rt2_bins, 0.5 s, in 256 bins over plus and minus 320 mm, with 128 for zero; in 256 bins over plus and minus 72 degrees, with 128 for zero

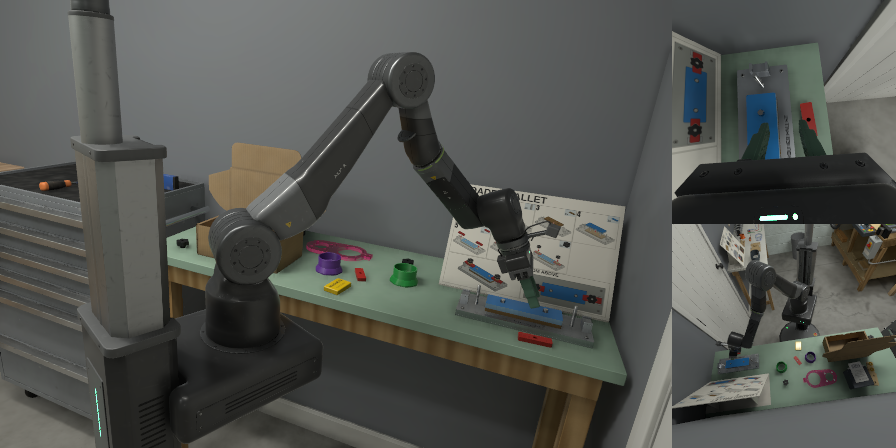R 617 -333 945, 23 -42 -88, -91 -41 -4, 42. Base. Camera -362 -682 1382, 66 69 -30, 73 -68 7

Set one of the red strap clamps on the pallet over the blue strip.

0 116 116 116 124 131 135 175 128 128 128
